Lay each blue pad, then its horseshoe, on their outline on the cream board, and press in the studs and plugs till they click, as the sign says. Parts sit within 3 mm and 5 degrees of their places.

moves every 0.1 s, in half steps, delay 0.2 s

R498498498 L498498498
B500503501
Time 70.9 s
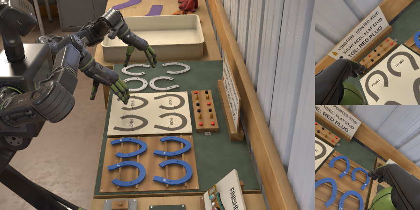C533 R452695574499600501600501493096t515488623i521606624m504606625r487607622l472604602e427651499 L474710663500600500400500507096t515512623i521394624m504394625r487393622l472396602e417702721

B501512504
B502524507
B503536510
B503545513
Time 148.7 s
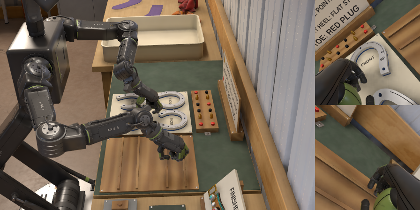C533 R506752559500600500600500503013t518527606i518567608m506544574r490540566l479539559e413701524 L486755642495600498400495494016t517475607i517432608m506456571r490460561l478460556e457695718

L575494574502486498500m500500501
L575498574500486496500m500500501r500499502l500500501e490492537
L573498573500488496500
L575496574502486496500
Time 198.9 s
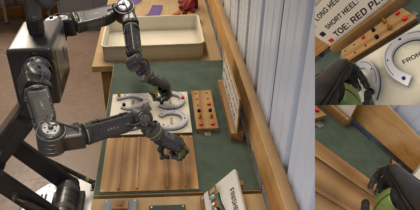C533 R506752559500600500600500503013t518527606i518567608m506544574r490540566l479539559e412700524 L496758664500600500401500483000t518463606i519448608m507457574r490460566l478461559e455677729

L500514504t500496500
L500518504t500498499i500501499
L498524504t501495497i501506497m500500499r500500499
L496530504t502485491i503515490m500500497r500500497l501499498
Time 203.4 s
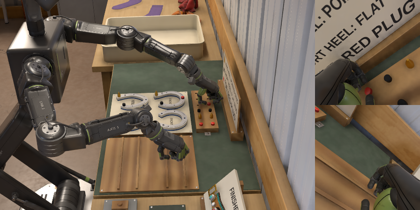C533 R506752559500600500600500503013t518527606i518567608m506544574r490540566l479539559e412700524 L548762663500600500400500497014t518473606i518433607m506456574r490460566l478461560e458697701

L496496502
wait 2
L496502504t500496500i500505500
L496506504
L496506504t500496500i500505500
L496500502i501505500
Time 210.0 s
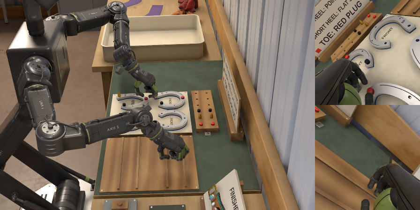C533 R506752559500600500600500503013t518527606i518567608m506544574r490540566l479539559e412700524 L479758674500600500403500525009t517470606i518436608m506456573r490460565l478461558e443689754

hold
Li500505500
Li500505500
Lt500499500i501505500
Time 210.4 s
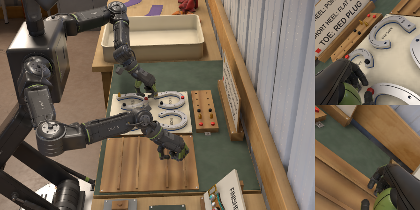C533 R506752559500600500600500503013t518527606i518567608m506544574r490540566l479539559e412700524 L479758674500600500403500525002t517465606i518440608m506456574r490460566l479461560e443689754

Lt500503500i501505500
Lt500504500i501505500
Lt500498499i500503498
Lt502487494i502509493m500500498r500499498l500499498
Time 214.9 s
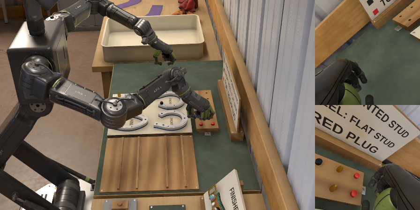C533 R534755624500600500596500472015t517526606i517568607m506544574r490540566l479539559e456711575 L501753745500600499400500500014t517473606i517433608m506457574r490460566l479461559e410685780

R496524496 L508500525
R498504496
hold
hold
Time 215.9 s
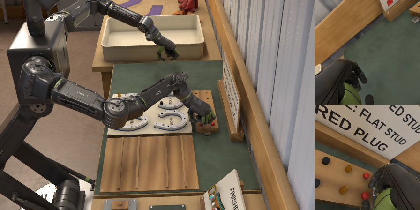C533 R535760624501600500596500472015t517526606i517568607m506544574r490540566l479539559e455713576 L503754752500600499400500497014t517473606i517433608m506457574r490460566l479461559e409685780

hold
R498508500t501505500i501495500
R498518502
R498514500i500495500
R500502500500500500500i500495500
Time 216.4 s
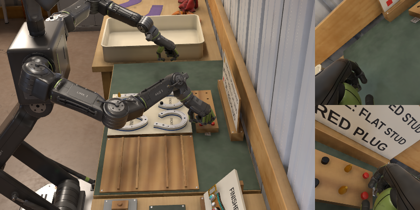C533 R535762624501600500596500472011t517529606i518566607m506544574r490540566l479539559e455714577 L503754752500600499400500497014t517473606i517433608m506457574r490460566l479461559e409685780

hold
Rt500502500i501495500
Rt500503500i501495500
Rt500502500i500498500
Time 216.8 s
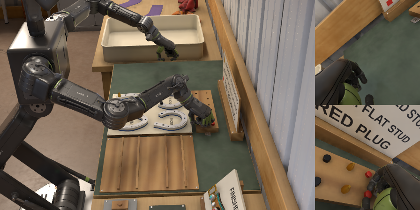C533 R535763625500600500596500472005t518531606i518560607m507544574r490540566l479539559e455715577 L503754752500600499400500497014t517473606i517433608m506457574r490460566l479461559e409685780

Rt501504497i501496497m500500499r500500499l500500499
Rt501511494i502490494m500500497r500500497l500500497
R498494498t502515491i503486491
R498486498m500500497r500500497l501501497
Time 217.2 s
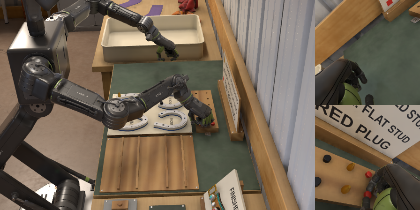C533 R535763625500600500596500472003t518533606i519558607m507544573r490540565l479539559e455715577 L503754752500600499400500497014t517473606i517433608m506457574r490460566l479461559e409685780

R496470498t501516492i503484491m500500497r500500497l501501498
R492458499m500500497l501501498e505476492
R468456503500498500500t501516491m500500497r500500497l500500498
R439458508500494500500 L498498498
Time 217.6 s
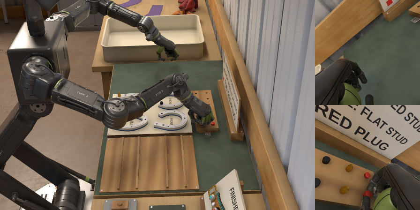C533 R535759625500600500596500472003t518533606i518558608m507544569r490540561l479540555e456712576 L503754752500600499400500497014t517473606i517433608m506457574r490460566l479461559e409685780

R416474512500492500500i504484490m500500497r500501497l500500498
R408484513500492500500
R404494515500492502500m500500497r500501498l500501498
R402498517500492502500e485508472
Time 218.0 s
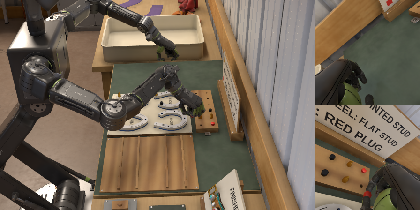C533 R521752627501600500597499476003t518533606i518558608m507544566r490540558l479540553e452712568 L503754752500600499400500497014t517473606i517433608m506457574r490460566l479461559e409685780

R400500516500492502500
R400500516502492502500i504484489m500501499r500501499l500501499
R400502514502492502500
R404502515500492502500
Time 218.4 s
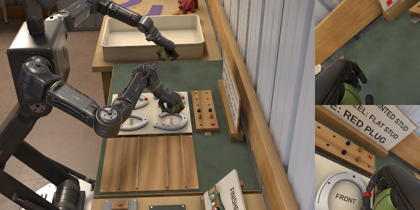C533 R500751631501600500598499482003t518533606i518558608m507544563r490541557l478541551e449715562 L503754752500600499400500497014t517473606i517433608m506457574r490460566l479461559e410685780

R414510512500492502500r499502499e492514497
R431518511500494502500e494514499
R457528506
R484530502500498500500
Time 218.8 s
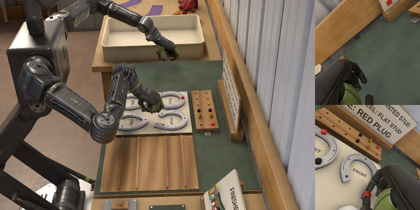C533 R481753634501600500599499488003t518533606i518558608m507545563r490543556l478542551e447719561 L503754752500600499400500497014t517473606i517433608m506457574r490460566l479461559e410685780

R496522498
hold
hold
hold
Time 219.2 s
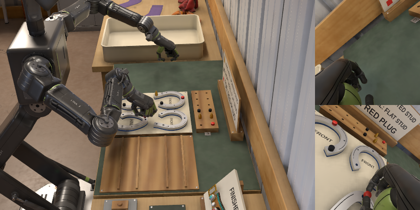C533 R478758634501600500599499489003t518533606i518558608m507545563r490543556l478542551e445721561 L503754752500600499400500497014t517473606i517433608m506457574r490460566l479461559e410685780

R500500500
R500504498
R500510498
R498510498
R498506498
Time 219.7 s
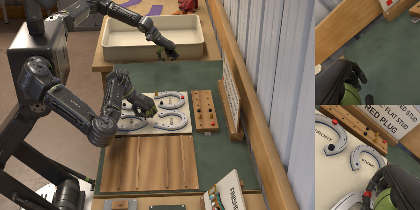C533 R478759634500600500599500489003t518533606i518558608m507545563r490543556l478542551e445722561 L503754752500600499400500497014t517473606i517433608m506457574r490460566l479461559e410685780

hold
hold
hold
R498502498t501509496i502491495
R498504498t499500500i500499500
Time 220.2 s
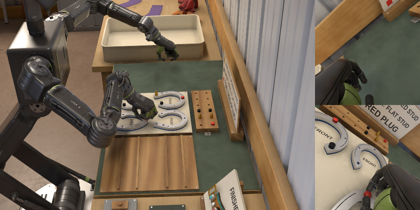C533 R478760634500600500599500489003t518533606i518558608m507545563r490543556l478542551e445722560 L503754752500600499400500497014t517473606i517433608m506457574r490460566l479461559e410685780

Rt500498500i500502500
R498500498t500495500i499504500
Rt500496500
R498494498t500498500i499503500m500500501
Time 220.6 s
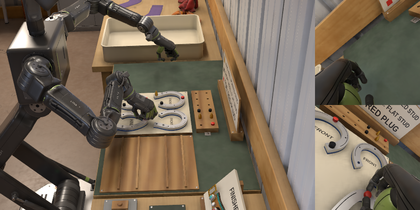C533 R478761634500600500599500489006t518531606i518560608m507545563r490543556l478542551e444722560 L503754752500600499400500497014t517473606i517433608m506457574r490460566l479461559e410685780

R500484500t500501500i500502500m500499505r500499502l500499501
R500478500m500500506r500498506l501498505
R498484500m500500506r500498504l500498504
Rm500500506r500498506l501498506
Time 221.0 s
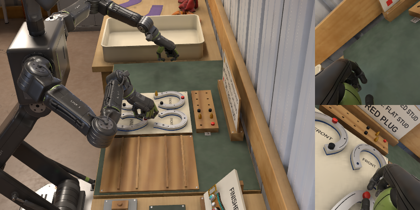C533 R478759634500600500599500489009t518530606i518564608m507544567r490542558l478541552e445722561 L503754752500600499400500497014t517473606i517433608m506457574r490460566l479461559e410685780

Rr500499505
Rm500499503r500499505l501500504
Rt500505500i501494500m500500502
hold
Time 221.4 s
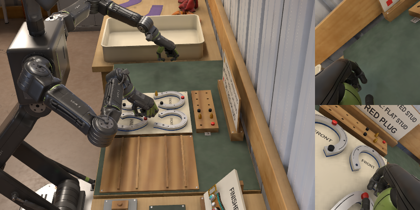C533 R478758634500600500599500489009t518530606i518564608m507544573r490540565l479539558e445721561 L503754752500600499400500497014t517473606i517433608m506457574r490460566l479461559e410685780

Ri500494500
Rt500502500i500494500
Ri501494500
Rt500502500i501494499
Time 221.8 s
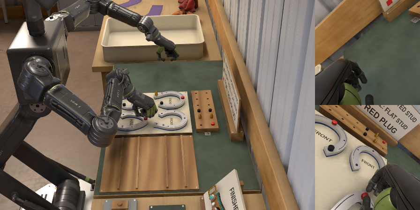C533 R478758634500600500599500489000t518535607i518556609m507544574r490540566l479539559e445721561 L503754752500600499400500497014t517473606i517433608m506457574r490460566l479461559e410685780

Rt500503500
Rt500503500
Rt500504500
R498504498t500505500
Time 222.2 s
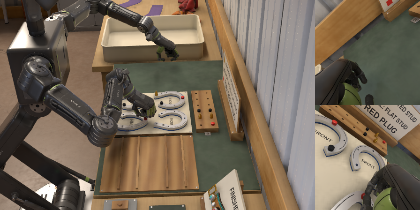C533 R478758634500600500599500489000t518538607i519551608m507544574r490540566l479539559e445721561 L503754752500600499400500497014t517473606i517433608m506457574r490460566l479461559e410685780

R500510496t500505500
R500516496t500502498i500497498m500500499r500500499l500500499
R498524496t502511492i503488492m500500497r500501498l500500498
R496532496t504520486i505480485r500500497l500500497
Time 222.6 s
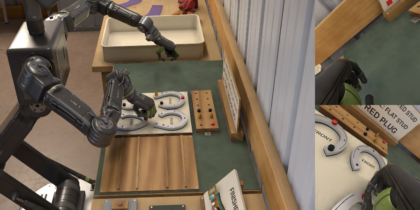C533 R478759634501600500599499489000t517541606i519552608m507544574r490540566l479539559e445722561 L502754752500600499400500497014t517473606i517433608m506457574r490460566l479461559e410685780

R497534494t505525481i506477481m500500497r500500497
R497534494t505525482m500500497r500500497l501501498
R497530494m500500497r500500497l501501498
R497514494m500500497r500500497l501501498
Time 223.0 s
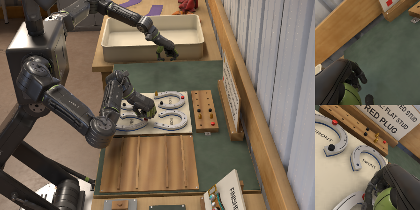C533 R478760635502600501599498489000t517541604i520551605m507544570r490540562l479540556e444723560 L502753752500600499400500497014t517473606i517433608m506457574r490460566l479461559e410685780

R497494494m500500497l500500498e506490503
R498474496m500500497r500501497l500500498e510482503
R498458498i506477480m500500497l500500498e512480503
R494468499t505525480m500500497r500501498l500501498
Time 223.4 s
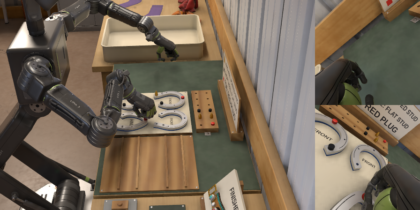C533 R479758634500600500599500489000t517541606i519550607m507544566r490540559l479541553e445721560 L503754752500600499400500497014t517473606i517433608m506457574r490460566l479461559e410684780

R496486500t505524481i505478481r500501498
Ri505479482m500501499r500501499l500501499
Rt505523483i505480483r500502499
Rt505522483
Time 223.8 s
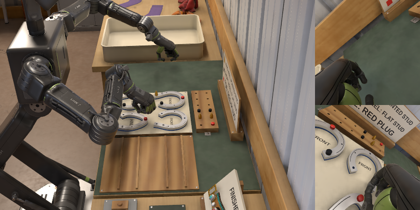C533 R478754634501600500599499489000t517541606i520550607m507545563r490542557l478542552e446719561 L503754752500600499400500497014t517473606i517433608m506457574r490460566l479461559e410684780

Rt504520485i504482485m500500499r500501499l500500499
Rt503517488i504485488m500501497r500501498l500501498
Rt503513490i503488490
Rt502510492i502491493m500501497r499501498l500501498
Rt502506495i502495496m500501498r499501498
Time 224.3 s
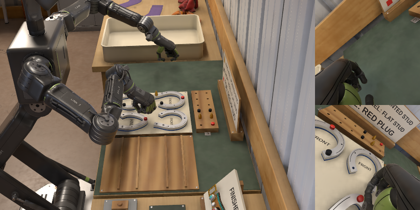C533 R478754634500600500599500489000t517541606i519550607m507546561r490543555l478542550e446719561 L503754752500600499400500497014t517473606i517433608m506457574r490460566l479461559e410684780

R502498496t501503497i501497498
R521496494t500499498i499502499m500499502r500499501l500499501
R545492492t500490501i497512502m499497507r500497508l501497505
R571492489t500485502i498518502m499496511r500497510l501497508
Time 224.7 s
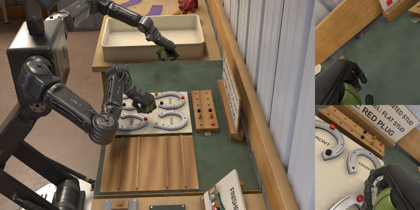C533 R479754634500600500599500489000t517540605i522550606m507547559r490544553l477543548e446719561 L503754752500600499400500497014t517473606i517433608m506457574r490460566l479461559e410684780

R590494485t500486502i498516502m500499508
R598496483t499493500i498508500m500500506
R602496484t500498500i499502500m500501505r500500502l501500502e517480514
R604496484t500501500i499499500r500500502e520478520
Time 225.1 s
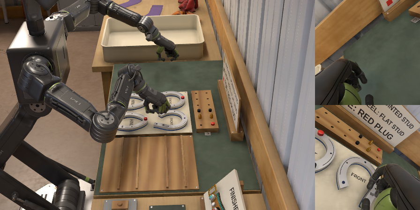C533 R496753632500600500599500489015t517526606i518568608m506543570r490540563l478540556e448716562 L503754752500600499400500497014t517473606i517433608m506457574r490460566l479461559e410684780

R604496484i500499500r500500502l500500502e519484528
R604498484l500500502e521484536
R604498484t500501500i500499500
R600498484
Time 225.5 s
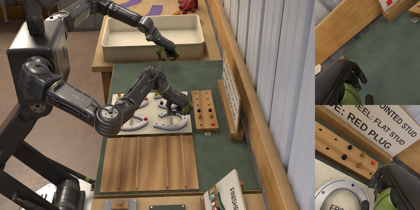C533 R519753629499600500599501489015t517526606i517568608m506544574r490540565l478540558e453711567 L503754752500600499400500497014t517473606i517433608m506457574r490460566l479461559e410684780

R594500483t500501500i500499500l501499501
R580510486
R561522490498500498500
R533534493
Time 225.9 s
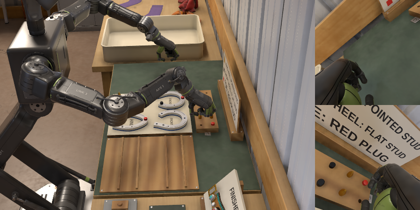C533 R541753626499600501599501489014t517527606i517567608m506544574r490540566l479539560e457708579 L503754752500600499400500497014t517473606i517433608m506457574r490460566l479461559e410684780

R508534497
R498524498
hold
hold
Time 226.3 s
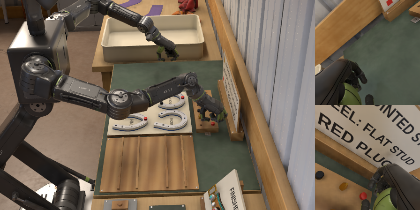C533 R547760625500600500599500489013t517527606i518567608m506544574r490540566l479539560e458710584 L503754752500600499400500497014t517473606i517433608m506457574r490460566l479461559e410684780

hold
hold
R500506500t500504500i500495500
R500512502
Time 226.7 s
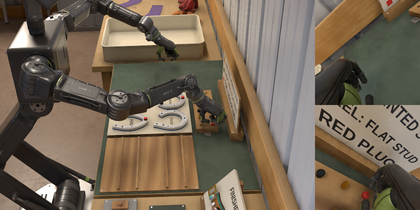C533 R547761625500600500599500489013t517527606i518567608m506544574r490540566l479539560e458710584 L503754752500600499400500497014t517473606i517433608m506457574r490460566l479461559e410684780

Rt500504500i500495500
R498500498i501494500
Rt500502500
Rt501502500i501494500
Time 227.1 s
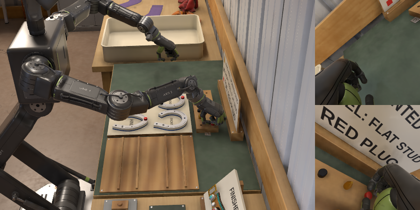C533 R547763625500600500599500489006t517531606i518561608m506544574r490540566l479539560e458711585 L503754752500600499400500497014t517473606i517433608m506457574r490460566l479461559e410684780

Rt500502500i500494500
Rt501504498i501494497m500500499r500500499l500500499
Rt501511494i502490493m500500497r500500497l500500497
Rt502517490i504485488l501500497
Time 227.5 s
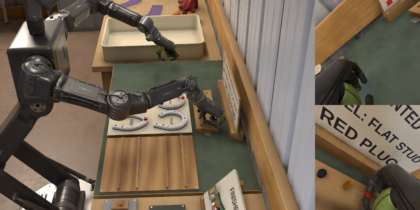C533 R547762625500600500599500489003t518532607i518557609m506544574r490540566l479539560e458711585 L503754752500600499400500497014t517473606i517433608m506457574r490460566l479461559e410684780

R498494498t501514492i503486490m500500497r500500497
R498488498t500509494i502490493m500500497r500500497l501501497
R496468498t500506496i502493495m500500497
R490452501m500500497r500500497l500500498
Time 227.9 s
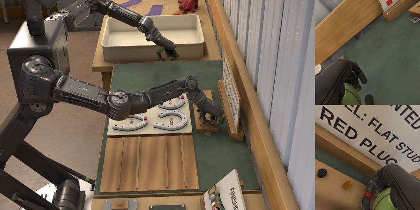C533 R547762625500600500599500489003t518533607i518558609m506544570r490540562l479539556e458710585 L503754752500600499400500497014t517473606i517433608m506457574r490460566l479461559e410684780

R463450512m500500497r500501497l500500498e499484470
R431458525t500505497i501492495m500500497l500500498e492494457
R411474529t500506497i501491495m500500497r500501497l500501498e488506457
R404492533t500508496i501489494m500500497r500501498e487514467
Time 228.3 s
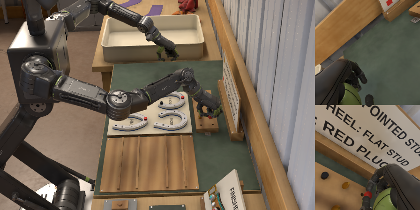C533 R540752628501600500599499489003t518533606i519558608m506544566r490541559l479540553e457708578 L503754752500600499400500497014t517473606i517433608m506457574r490460566l479461559e410684780

R406506533t500509495i502488493m500501498l500501499
R419514530502500502500t501511493i503486491r500501499l500501499
R452528517t501513493i503485490r500501499
R482538504t501512493i503486491l500501499
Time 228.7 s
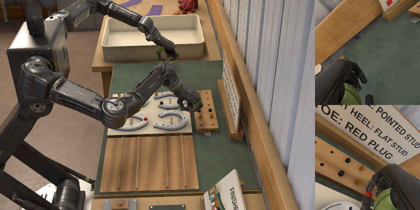C533 R521752635501600500599499489003t518533606i519558609m506545563r490542557l478541552e454712572 L503754752500600499400500497014t517473606i517433608m506457574r490460566l479461559e410685780

R496524500t501510494i503487492m500500499r499501499
Rt500505497i502491495
Ri502492495
R498498498
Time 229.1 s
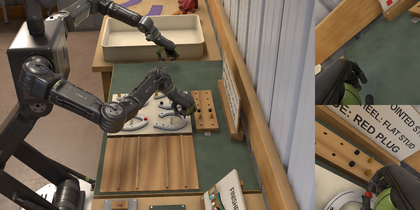C533 R519758636500600500599500489003t518533606i518558609m506545562r490543556l478542551e453715572 L503754752500600499400500497014t517473606i517433608m506457574r490460566l479461559e410685780

hold
R500502500
R500504502
R498504502
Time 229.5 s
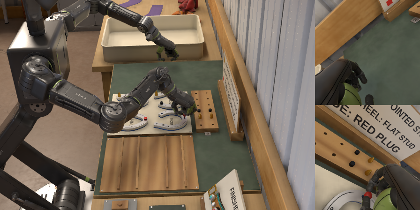C533 R519758636500600500599500489003t518533606i519558609m506545562r489543556l478542551e453715572 L503754752500600499400500497014t517473606i517433608m506457574r490460566l479461559e410685780

R498504498
R498506498
R498506498
R498504498
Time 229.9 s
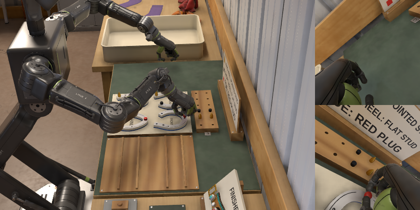C533 R519760636500600500599500489003t518533606i519558608m506545562r489543556l478542551e453716573 L503754752500600499400500497014t517473606i517433608m506457574r490460566l479461559e410685780

hold
hold
hold
R498500498t500503499i501496498
R498504498t500499500i500499500
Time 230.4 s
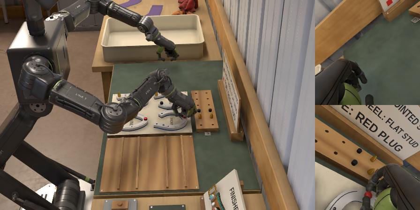C533 R519760636500600500599500489003t518533606i519558608m506545562r489543556l478542551e453716573 L503754752500600499400500497014t517473606i517433608m506457574r490460566l479461559e410685780

Rt500498500i500502500
Rt500496500i499505500
R498498498
R498494498i499504500m500499502r500499501l500499501
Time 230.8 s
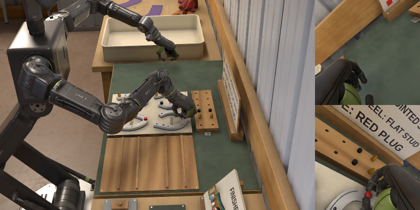C533 R519761636500600500599500489006t518531606i519560609m506545562r489543556l478542551e453716573 L503754752500600499400500497014t517473606i517433608m506457574r490460566l479461559e410685780

R498484498t500501500m500499506r500499502
R498478496t500501500i500501499m500500507r500498506l501498505
R498482496i500500499m500500506r500499504l501499503
Rm500500506l501499506
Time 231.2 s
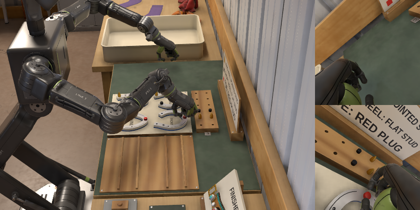C533 R519759636500600500599500489009t518530606i518564608m506544567r490541558l478540553e453715572 L503754752500600499400500497014t517473606i517433608m506457574r490460566l479461559e410685780

Rr501498503
Rm500500503r501498503l501499504
Rt500505500i500495500r500500505
hold
